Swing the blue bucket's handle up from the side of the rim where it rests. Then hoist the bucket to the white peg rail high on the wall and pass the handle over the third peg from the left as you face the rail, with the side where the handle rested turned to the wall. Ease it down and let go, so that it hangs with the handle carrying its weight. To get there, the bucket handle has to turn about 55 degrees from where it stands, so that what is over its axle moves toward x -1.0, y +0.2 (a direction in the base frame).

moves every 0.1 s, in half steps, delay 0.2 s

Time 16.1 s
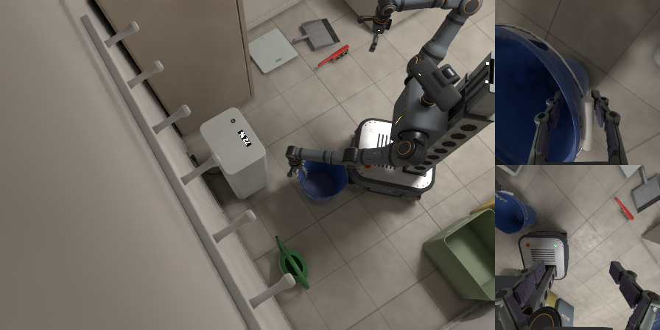C571 R619856524500600500525500597106e700803524 L536999407524595479413531539050e597918398

L506434499
L508428498500500500500
L510418497504500504500
L513412494510498511500
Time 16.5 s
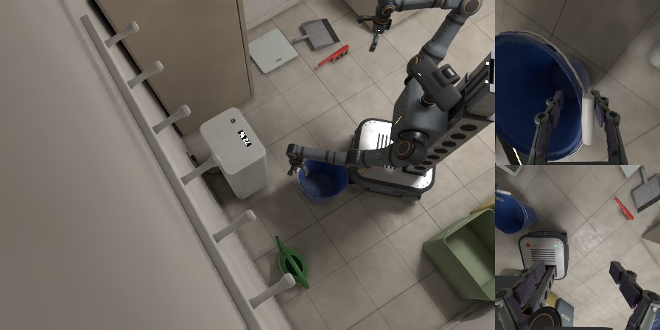C571 R618856524500600500525500597106e700803524 L536990407523595479413530539050e601921398

L522414489515498517500
L531420485519498520496
L540430482520498523500
L544438481520498523490
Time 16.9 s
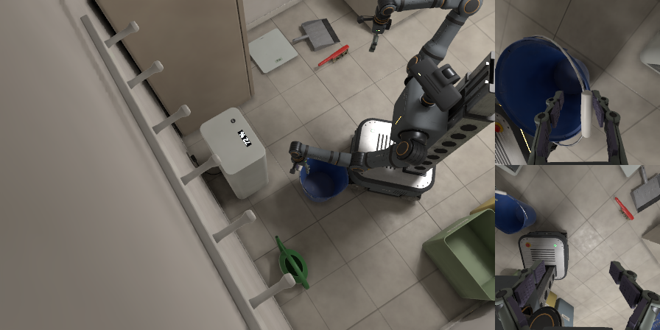C571 R619856524500600500525500597106e700803524 L538977406517597484411522540050e609927394

L546446480520500526500
L546456480520500526494
L541466480520500526500
L539476481520500523493
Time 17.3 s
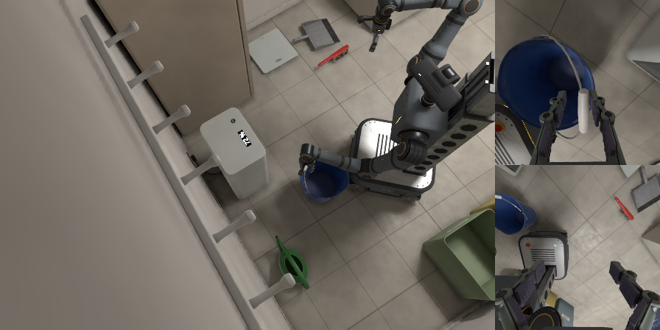C571 R619856524500600500525500597106e700803524 L544968403505600494409507541041e617932388

L539482481521500525500
L542486481522502527495
L540488482522502531500
L539488483520502532500
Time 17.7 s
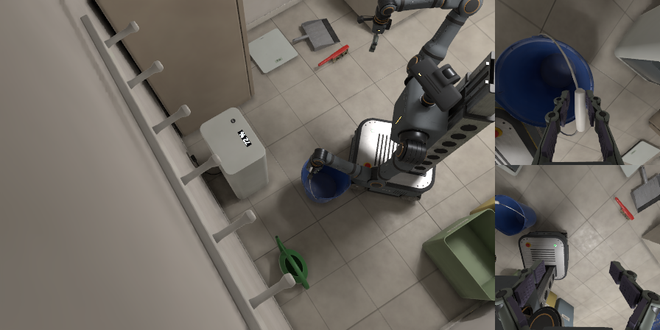C571 R619856524500600500525500597106e700803524 L551963400488599506409487540028e632935373

L533490486519500533500
L527490491517500534500
L520492495517500534500
L514492497517502534475
